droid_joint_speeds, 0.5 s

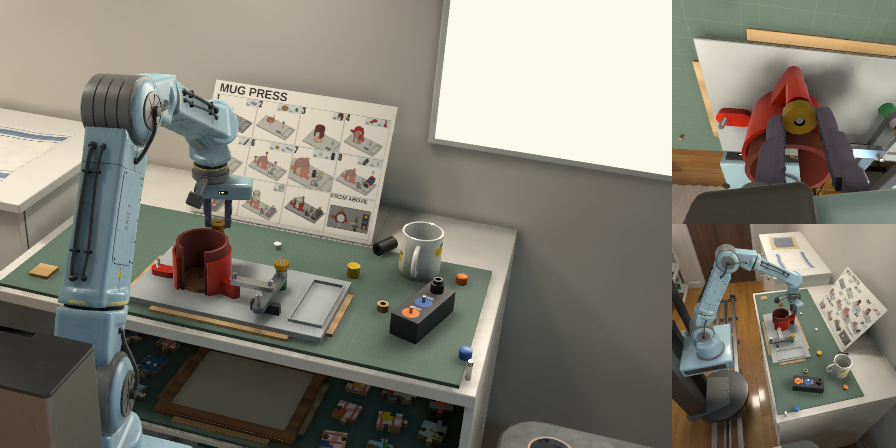R joints -11 26 -12 95 -14 70 -39, 565 22 980, -1 0 -100, 30 -95 0, 26. Torso joints 442. Base. Camera -823 -572 1762, 86 22 -46, 27 -96 5

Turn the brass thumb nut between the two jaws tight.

[-0.26, 0.09, -0.42, -0.08, 0.22, 0.08, 1.62, 0.71, 0.000, 0.000, 0.000, 0.000]
